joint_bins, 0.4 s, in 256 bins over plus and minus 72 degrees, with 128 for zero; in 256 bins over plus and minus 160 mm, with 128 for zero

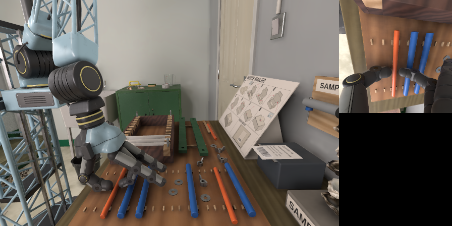R joints 32 42 -22 121 68 24 -107, 460 -423 20, 20 -2 -98, 98 -7 20, 16, tips 0 -21 158, 30 122 159, 0 18 160, -30 125 157. Torso joints 567. Camera 595 -820 322, 3 96 -27, 100 -4 -5

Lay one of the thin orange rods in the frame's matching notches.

128 128 128 128 128 128 128 3 128 132 128 128 128 128 128 122 128 128 128 128 128
